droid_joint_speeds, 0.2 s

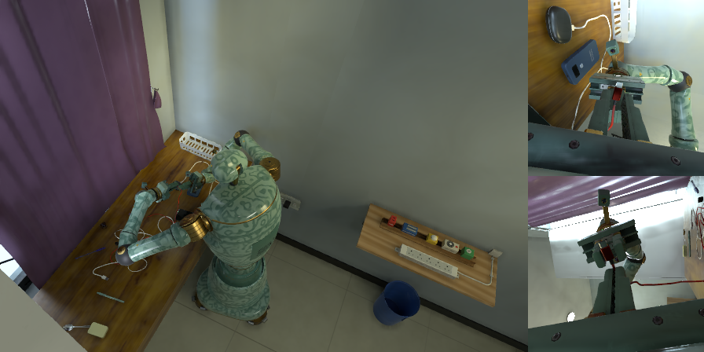R joints 89 22 -128 98 -97 -71 112, 407 72 421, -3 93 36, 0 36 -93, 2. L joints 58 61 -60 122 126 -46 42, 432 92 431, 8 -91 -41, -13 -42 90, 16. Torso joints 248. Base. Camera -570 743 2120, 35 -50 -80, -71 -69 12

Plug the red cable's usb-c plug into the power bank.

[0.00, 0.00, 0.00, 0.00, 0.00, 0.00, 0.00, 1.00, 0.02, -0.01, 0.00, -0.01, 0.01, -0.01, 0.01, 0.88, 0.000, 0.000, 0.000, 0.00]
